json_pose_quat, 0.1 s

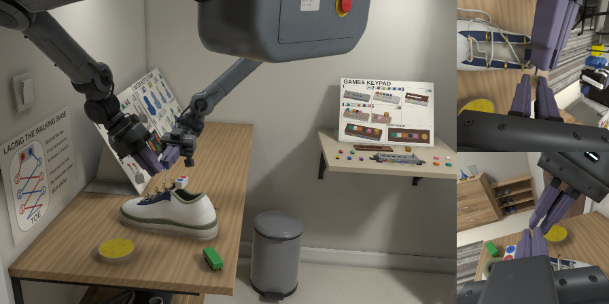R 357 20 193, -52 83 -20, 84 54 0, 5. L 346 63 189, -47 -42 -78, -73 -31 61, 12. Base. Camera -542 642 648, 68 -64 -36, -68 -73 3
{"right": {"position": [0.357, 0.020, 0.193], "rotation": [0.553, -0.373, -0.680, -0.305], "gripper": 0.005}, "left": {"position": [0.346, 0.063, 0.189], "rotation": [0.320, 0.804, -0.491, -0.094], "gripper": 0.012}, "base": [0.000, 0.000, 0.000]}

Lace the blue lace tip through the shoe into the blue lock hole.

{"right": {"position": [0.357, 0.021, 0.203], "rotation": [0.546, -0.374, -0.686, -0.303], "gripper": 0.000}, "left": {"position": [0.350, 0.073, 0.191], "rotation": [0.349, 0.812, -0.454, -0.114]}}
